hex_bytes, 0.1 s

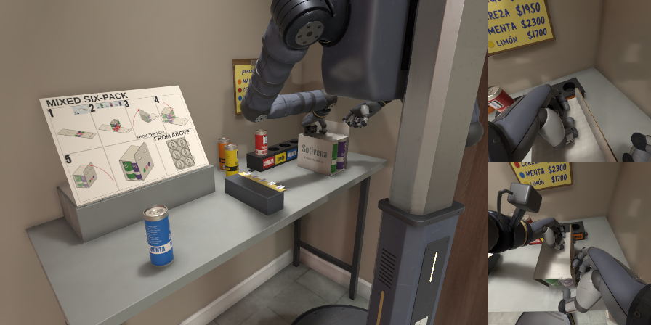R 412 277 1152, -50 75 -44, -43 23 88, 30, tips 16 16 107, 16 78 107, 6 44 74, -10 40 67, -21 39 60. L 306 317 1240, 36 88 31, 65 0 -76, 6, tips 17 -32 105, 18 -62 108, 7 -43 74, -10 -40 66, -21 -39 60. Base. Camera 1254, -1 33 94, 100 3 0

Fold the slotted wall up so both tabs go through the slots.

800800800800800800AFB800800800800800800800800800800800800800800800800800800800800800EEF800800800800800800800800800800800800800800800800800800
